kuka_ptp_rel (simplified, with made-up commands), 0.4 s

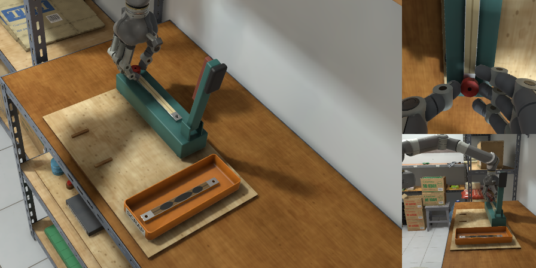R joints -25 75 -65 84 48 80 136, 677 -139 107, 0 0 -100, -86 51 0, 25, tips 0 -24 176, 30 17 178, 0 24 179, -30 17 178. Torso joints 872. Base. Camera -392 -663 1086, 67 19 -72, 38 -92 11

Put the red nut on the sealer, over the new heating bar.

PTP_REL {A1 0.36, A2 -0.49, A3 0.85, A4 -0.03, A5 -0.42, A6 -0.86, A7 -3.22}
GRIP(28.5)
SET_thumb({thumb_x 0.0, thumb_y -6.5, thumb_z 1.2})
SET_index({index_x 0.0, index_y 2.2, index_z -0.2})
SET_middle({middle_x 0.0, middle_y 10.1, middle_z 2.3})
SET_ring({ring_x 0.0, ring_y 2.2, ring_z -0.1})
